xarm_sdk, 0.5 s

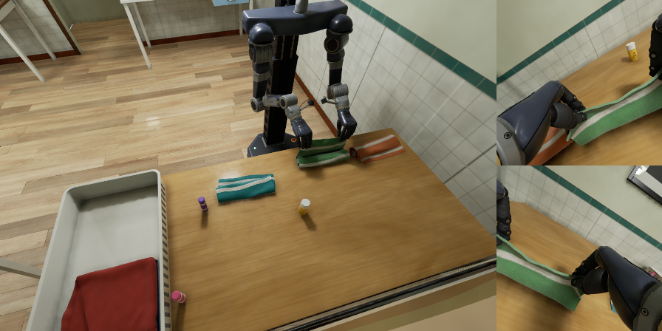R 524 -89 909, 39 18 -90, 92 0 39, 0, tips 16 37 126, 22 50 126, 5 48 126, -13 47 122, -27 49 109. L 524 89 909, 38 -17 -91, -92 -1 -39, 0, tips 15 -38 125, 20 -52 126, 6 -49 127, -12 -47 122, -28 -49 109. Base. Camera 1158 -553 1733, -58 14 -80, 26 97 -1
right.set_servo_cartesian([523.8, -89.0, 909.2, 156.5, -9.4, 94.2])
right.set_gripper_position(0)
right.move_thumb(16.2, 37.3, 125.6)
right.move_index(21.8, 49.8, 125.5)
right.move_middle(5.3, 48.4, 125.8)
right.move_ring(-12.7, 47.1, 121.7)
right.move_little(-27.5, 48.9, 109.2)
left.set_servo_cartesian([524.1, 88.7, 909.4, -156.8, -9.0, -93.5])
left.set_gripper_position(0)
left.move_thumb(15.4, -37.9, 125.3)
left.move_index(19.8, -52.4, 126.2)
left.move_middle(5.9, -49.5, 126.7)
left.move_ring(-12.2, -47.1, 121.9)
left.move_little(-27.5, -48.7, 108.8)
base.move(0.0, 0.0, 0.0)

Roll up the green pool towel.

right.set_servo_cartesian([543.6, -88.9, 903.4, 167.1, -9.9, 90.5])
right.move_thumb(19.5, 72.7, 108.7)
right.move_index(18.6, 30.3, 116.7)
right.move_middle(4.9, 38.4, 120.9)
right.move_ring(-12.7, 47.9, 121.7)
right.move_little(-27.4, 49.6, 109.1)
left.set_servo_cartesian([548.9, 88.7, 904.0, -167.2, -9.6, -93.7])
left.move_thumb(19.3, -72.4, 108.7)
left.move_index(19.4, -32.0, 117.2)
left.move_middle(4.6, -38.4, 120.3)
left.move_ring(-12.2, -47.3, 121.8)
left.move_little(-27.5, -48.6, 108.7)
base.move(0.2, 0.0, 0.0)
